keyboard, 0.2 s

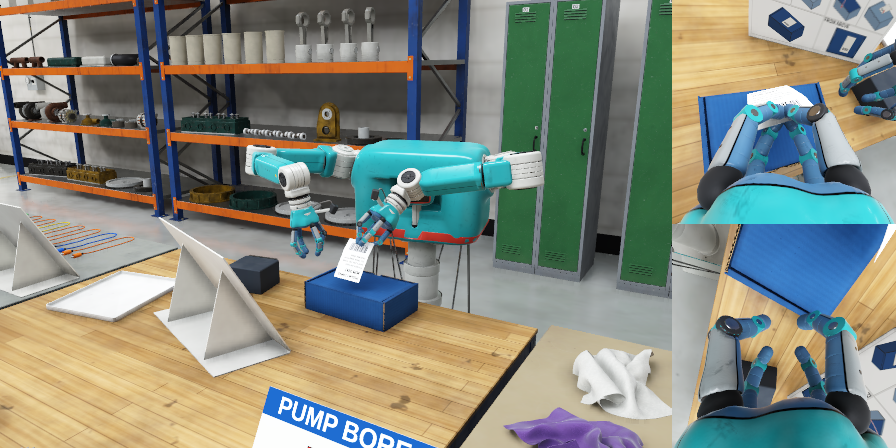R -78 507 1570, 19 98 -5, -79 13 -60, 42, tips 0 -28 123, 28 0 123, 0 28 123, -28 0 123. L 58 463 1494, -66 64 -38, -73 -66 15, 1, tips 0 7 122, 6 0 121, 0 -8 122, -6 0 122. Base. Camera 1454, -1 26 96, 100 2 0

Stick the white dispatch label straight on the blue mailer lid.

R> d12 f4 s20 i3 e15 l2 x1 L> x1
